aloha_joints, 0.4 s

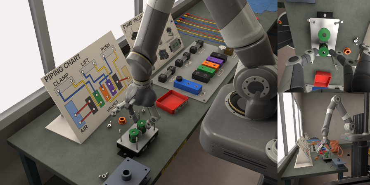R joints -7 28 -5 136 3 19 -5, 425 14 870, 0 0 -100, 100 -9 0, 33, tips 0 -30 176, 30 113 166, 0 26 178, -30 116 165. Torso joints 802. Camera 7 796 1671, 39 -70 -60, -88 -48 0
[-0.119, 0.483, -0.086, 2.369, 0.053, 0.339, -0.083, 0.22, 0.000, -0.030, 0.176, 0.030, 0.113, 0.166, 0.000, 0.026, 0.178, -0.030, 0.116, 0.165, 0.802]

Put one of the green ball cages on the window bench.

[-0.137, 0.352, -0.125, 2.373, -0.019, 0.490, -0.111, 0.12, 0.000, -0.027, 0.175, 0.030, 0.115, 0.165, 0.000, 0.021, 0.177, -0.030, 0.115, 0.165, 0.801]
